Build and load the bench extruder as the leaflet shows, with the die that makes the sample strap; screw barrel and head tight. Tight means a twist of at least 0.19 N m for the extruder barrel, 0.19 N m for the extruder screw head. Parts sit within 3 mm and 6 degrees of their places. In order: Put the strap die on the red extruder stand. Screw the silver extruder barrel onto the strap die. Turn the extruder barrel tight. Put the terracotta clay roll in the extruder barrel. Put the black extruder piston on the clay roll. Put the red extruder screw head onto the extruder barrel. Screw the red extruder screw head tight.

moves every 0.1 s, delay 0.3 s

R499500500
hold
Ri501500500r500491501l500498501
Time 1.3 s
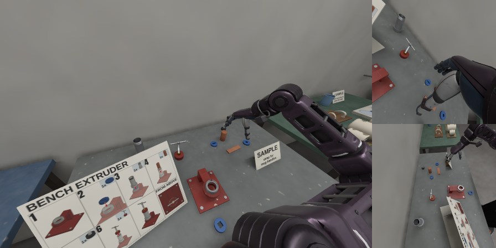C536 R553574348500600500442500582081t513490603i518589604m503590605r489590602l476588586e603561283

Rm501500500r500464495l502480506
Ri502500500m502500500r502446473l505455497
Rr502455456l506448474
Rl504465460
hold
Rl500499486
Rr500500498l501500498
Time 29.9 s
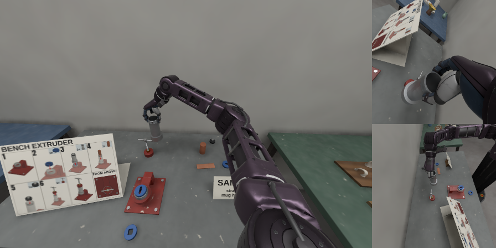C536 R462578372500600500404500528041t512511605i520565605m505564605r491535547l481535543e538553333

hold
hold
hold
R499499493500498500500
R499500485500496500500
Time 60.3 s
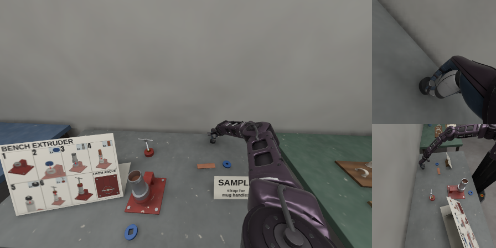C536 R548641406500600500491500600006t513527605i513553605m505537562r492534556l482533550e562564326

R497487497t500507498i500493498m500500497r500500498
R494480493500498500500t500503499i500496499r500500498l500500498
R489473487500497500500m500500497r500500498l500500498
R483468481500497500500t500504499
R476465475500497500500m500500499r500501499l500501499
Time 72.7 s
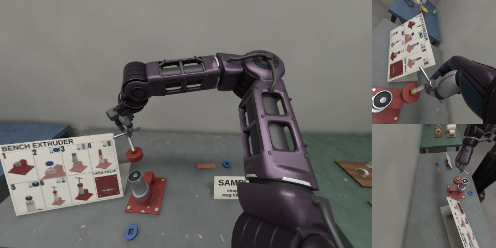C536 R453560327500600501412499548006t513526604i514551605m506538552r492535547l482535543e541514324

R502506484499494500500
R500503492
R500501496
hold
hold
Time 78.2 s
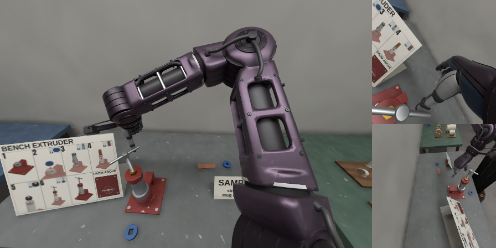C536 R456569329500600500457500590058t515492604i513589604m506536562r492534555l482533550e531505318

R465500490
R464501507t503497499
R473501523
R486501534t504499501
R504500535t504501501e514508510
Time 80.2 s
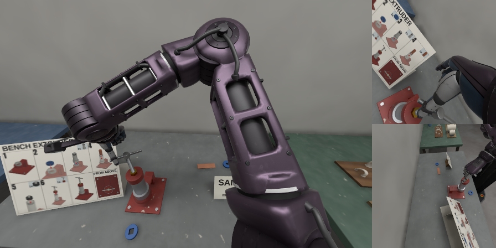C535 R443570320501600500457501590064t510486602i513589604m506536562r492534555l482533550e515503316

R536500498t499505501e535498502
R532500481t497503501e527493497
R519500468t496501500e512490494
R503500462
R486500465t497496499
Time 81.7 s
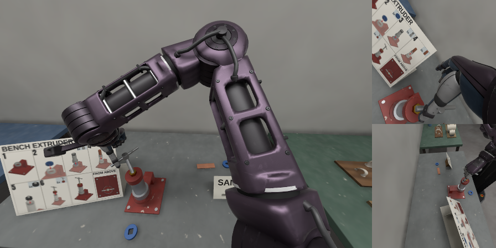C535 R444571318500600500456500590068t506483600i513589604m506536562r492534555l482533550e515503316

Rt511512504
R497500501t512513504
R503498496t514515505
R508496492t514516505
R506493494
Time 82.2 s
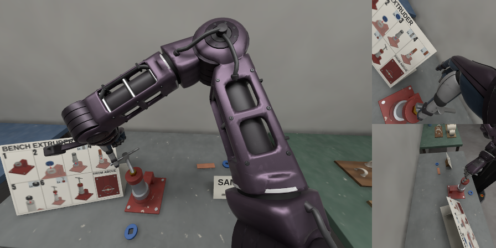C535 R444571318500600500456500590066t509484601i513589604m506536562r492534555l482533550e515503315

R504489498t505510502
R506483501t502506501
R513478503t500503500e520486491
R524477504t495495499e531484488
R535479505t492490498e542490493
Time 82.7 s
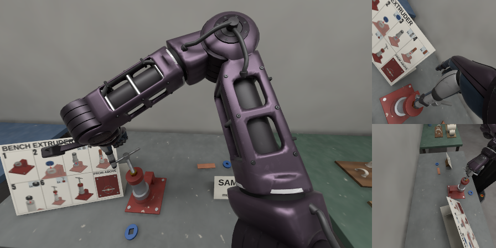C536 R448568315500600500457500590054t521496605i513589604m506536562r492534555l482533550e519501314

R545484507e552501499
R551489510t495494498e558508501
R549493509
R541495507
R529496504
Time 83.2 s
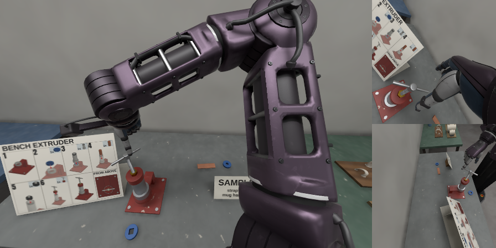C536 R462558318500600500457500590058t515492604i513589604m506536562r492534555l482533550e537496311

R518498503
R508499501
hold
hold
hold
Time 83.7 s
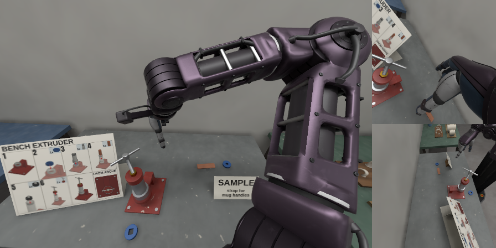C536 R481555322500600500457500590061t513489603i513589604m506536562r492534555l482533550e558503311

hold
hold
hold
hold
hold
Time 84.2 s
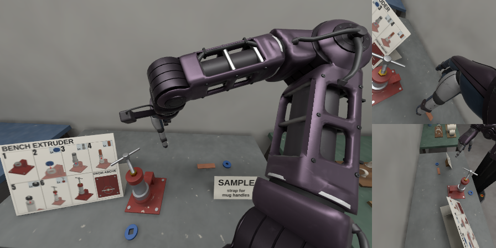C536 R482555322500600500457500590061t513489603i513589604m506536562r492534555l482533550e559503311

hold
hold
hold
hold
hold
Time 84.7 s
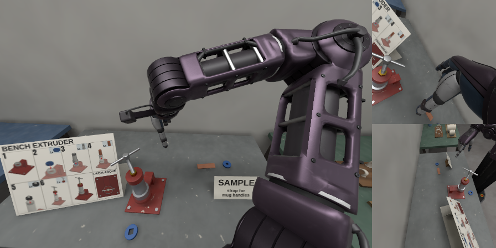C536 R482555322500600500457500590061t513489603i513589604m506536562r492534555l482533550e559503311

done
